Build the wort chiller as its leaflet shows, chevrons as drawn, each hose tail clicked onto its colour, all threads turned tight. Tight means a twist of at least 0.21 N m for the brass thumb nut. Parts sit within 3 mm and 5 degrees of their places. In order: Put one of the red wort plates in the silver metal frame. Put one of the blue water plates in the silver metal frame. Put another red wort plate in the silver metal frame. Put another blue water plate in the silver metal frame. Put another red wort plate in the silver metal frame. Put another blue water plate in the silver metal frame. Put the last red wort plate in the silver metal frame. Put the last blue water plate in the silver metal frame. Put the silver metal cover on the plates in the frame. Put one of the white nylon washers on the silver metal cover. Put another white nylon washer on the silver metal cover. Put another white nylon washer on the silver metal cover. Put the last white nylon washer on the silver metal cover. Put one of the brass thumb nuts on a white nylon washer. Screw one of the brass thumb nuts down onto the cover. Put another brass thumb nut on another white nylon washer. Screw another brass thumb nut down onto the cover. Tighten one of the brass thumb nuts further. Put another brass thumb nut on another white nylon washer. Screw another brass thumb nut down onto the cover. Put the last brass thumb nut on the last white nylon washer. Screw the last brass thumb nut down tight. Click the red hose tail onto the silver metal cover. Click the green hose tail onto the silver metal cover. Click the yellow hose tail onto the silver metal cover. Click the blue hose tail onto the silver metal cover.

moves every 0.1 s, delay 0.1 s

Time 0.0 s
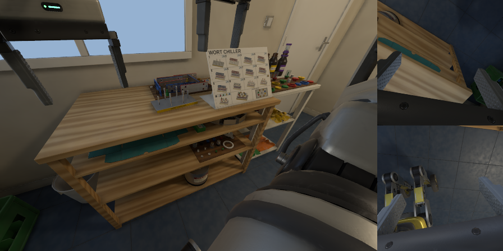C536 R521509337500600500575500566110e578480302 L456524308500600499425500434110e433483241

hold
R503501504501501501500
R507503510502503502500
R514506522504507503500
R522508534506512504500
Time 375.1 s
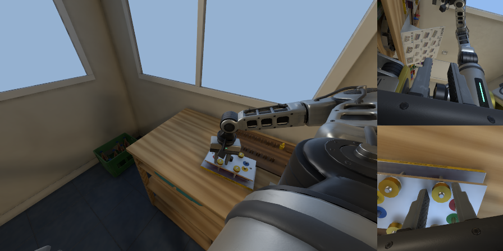C536 R538618340501600500400501506035e600536314 L441581263592500540501400500025e384528192

R500500500499439501500
R500500500499442500500
R500500500500459500500
R500500500500478500465
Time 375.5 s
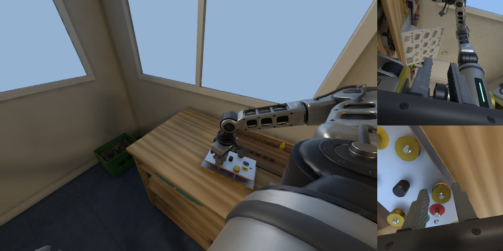C536 R538618340501600499430500429035e599536314 L441581263592500540501400500025e384529192

R500500500500491501500
hold
R500500501500500500500
R500500501500504500500
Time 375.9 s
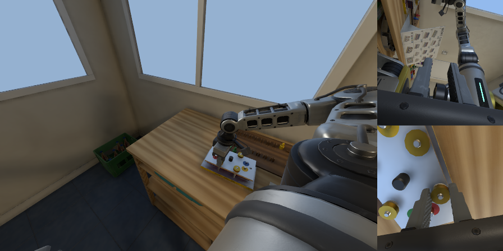C536 R538618339500600499439500420027e599536314 L441581263592500540501400500025e384528192

R500500501500524500500e501504498 Le499500500
R500500501500545500500
R500500501500555500500
R501500501500557499500
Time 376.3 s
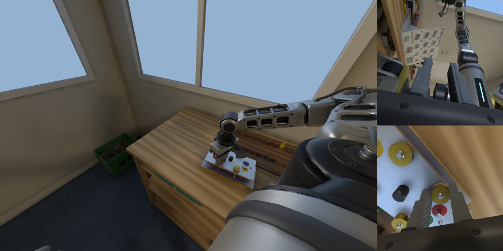C536 R537618339500600499412500453027e600537314 L441581263592500540501400500025e384528192

R501500501500558499500
R501500501501558499500
R502500501501558499500
R502500501500558499500
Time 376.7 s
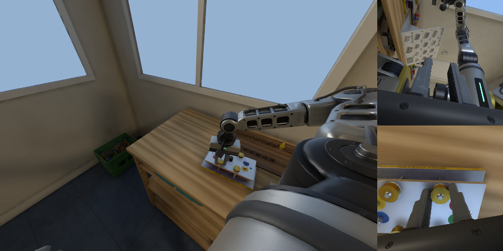C536 R537618339500600499406500535027e600536314 L441581263592500540501400500025e384528192

R502500501500558499500
R503500501500558499500
R503500501500558499500e501503499 Le499500500
R503500500500558499500
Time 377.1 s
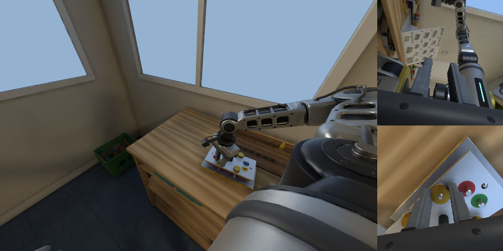C536 R537618339499600500464500593027e600536314 L441581263592500540501400500025e384528192

R503500500499559499500
R503500500499558499500
R503500499499558499500
R503500499499558499500
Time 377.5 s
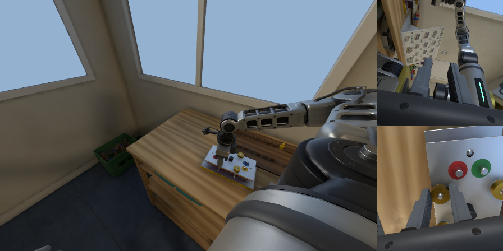C536 R537618340499600500546500589027e600537314 L441581263592500540501400500025e384529192

R503500498499558499500
R503500498499558499500
R503500498499559499500e501503499 Le499500500
R502500498499559499500
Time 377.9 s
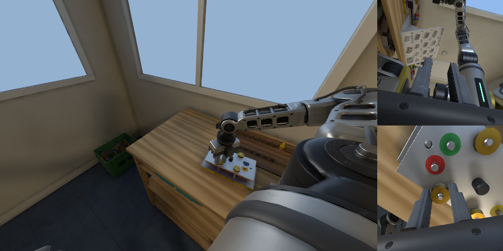C536 R537618340500600500597500525027e600536314 L441581263592500540501400500025e384529191

R502500499499559499500
R502500499500559500500
R502500500500558499500
R502500500500558499500
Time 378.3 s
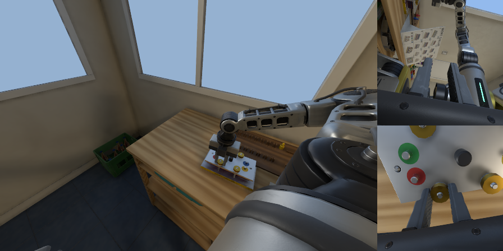C536 R537618340500600500583500444025e600537314 L441581263592500540501400500025e384529192

R502500500500559499500
R502500499500556499500
R502500499500536500500
R502500499500515500500
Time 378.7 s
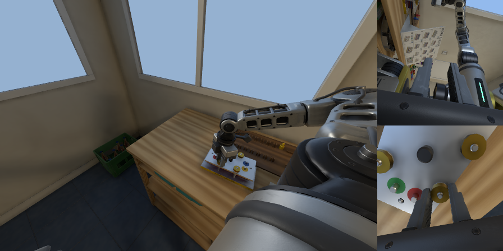C536 R537618340500600500520500402025e600537314 L441581263592500540501400500025e384529191

hold
hold
R502500499499517499500
R502500499499529499500
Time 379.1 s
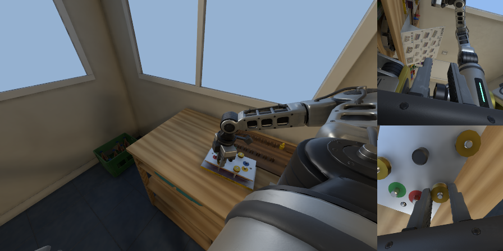C536 R537618340500600500513500401025e600537314 L441581263592500540501400500025e384529191

R502500499500523499500
hold
hold
R501500499499503500500
